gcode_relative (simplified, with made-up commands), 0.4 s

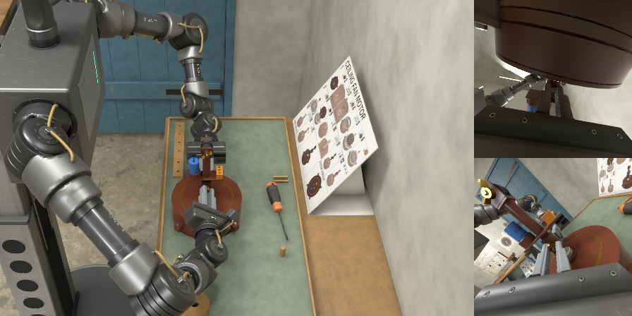R 406 -49 131, -2 100 0, 84 2 -54, 13. L 404 11 130, 1 -100 1, 100 1 0, 10. Base. Camera 405 -1148 1294, 5 73 -69, 100 -4 4

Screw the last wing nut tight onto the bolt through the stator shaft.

T1 G91 G1 X0.3 Y-0.2 Z-2.6 A-1.2 B50.3 C-0.8 S0.0
T2 G91 G1 X0.2 Y-1.1 Z-2.9 A0.1 B0.1 C0.4 S0.0
